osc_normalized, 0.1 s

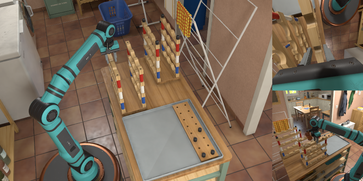R 309 364 1187, 0 0 -100, -94 -33 0, 39. Base. Camera 610 -987 2300, -9 70 -71, 100 4 -8

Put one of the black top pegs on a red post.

[0.049, -0.028, 0.069, 0.000, 0.000, 0.000, 0.30, 0.000, 0.000, 0.000]
